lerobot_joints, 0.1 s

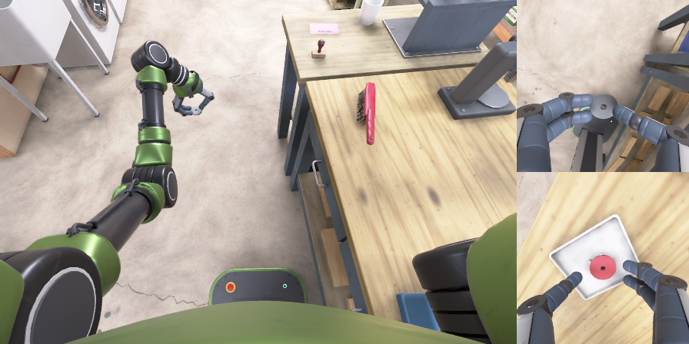R joints 83 57 39 26 -68 135, 217 -939 953, -3 3 -100, -75 66 4, 57, tips 0 -38 145, 12 36 147, -12 36 146. L joints 5 36 75 39 -98 113, 687 199 934, 0 0 -100, 31 -95 0, 24, tips 0 21 128, 12 -20 131, -12 -21 130. Torso joints 611. Base. Camera 97 -5 1597, 46 -1 -89, -2 -100 0
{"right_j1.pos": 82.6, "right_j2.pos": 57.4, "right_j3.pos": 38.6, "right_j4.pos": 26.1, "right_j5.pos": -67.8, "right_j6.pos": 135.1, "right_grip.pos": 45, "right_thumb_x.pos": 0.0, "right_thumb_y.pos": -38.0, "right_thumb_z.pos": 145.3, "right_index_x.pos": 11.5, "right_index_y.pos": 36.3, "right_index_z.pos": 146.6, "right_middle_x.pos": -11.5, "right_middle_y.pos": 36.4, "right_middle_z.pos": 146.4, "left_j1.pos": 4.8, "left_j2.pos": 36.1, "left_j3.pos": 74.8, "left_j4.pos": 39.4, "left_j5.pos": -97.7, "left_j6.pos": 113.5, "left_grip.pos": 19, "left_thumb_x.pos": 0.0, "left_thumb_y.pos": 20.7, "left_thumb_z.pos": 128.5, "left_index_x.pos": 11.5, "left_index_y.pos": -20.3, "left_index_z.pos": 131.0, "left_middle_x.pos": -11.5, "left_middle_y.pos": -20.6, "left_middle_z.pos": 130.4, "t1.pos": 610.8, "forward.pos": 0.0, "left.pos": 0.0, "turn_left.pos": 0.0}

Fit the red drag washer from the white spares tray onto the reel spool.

{"right_j1.pos": 82.7, "right_j2.pos": 57.3, "right_j3.pos": 38.5, "right_j4.pos": 26.2, "right_j5.pos": -67.6, "right_j6.pos": 134.9, "right_grip.pos": 46, "right_thumb_x.pos": 0.0, "right_thumb_y.pos": -38.2, "right_thumb_z.pos": 145.3, "right_index_x.pos": 11.5, "right_index_y.pos": 36.3, "right_index_z.pos": 146.7, "right_middle_x.pos": -11.5, "right_middle_y.pos": 37.0, "right_middle_z.pos": 146.4, "left_j1.pos": 4.8, "left_j2.pos": 36.0, "left_j3.pos": 74.8, "left_j4.pos": 39.4, "left_j5.pos": -97.6, "left_j6.pos": 113.5, "left_grip.pos": 7, "left_thumb_x.pos": 0.0, "left_thumb_y.pos": 13.3, "left_thumb_z.pos": 125.0, "left_index_x.pos": 11.5, "left_index_y.pos": -14.8, "left_index_z.pos": 128.5, "left_middle_x.pos": -11.5, "left_middle_y.pos": -13.6, "left_middle_z.pos": 127.4, "t1.pos": 610.8, "forward.pos": 0.0, "left.pos": 0.0, "turn_left.pos": 0.0}
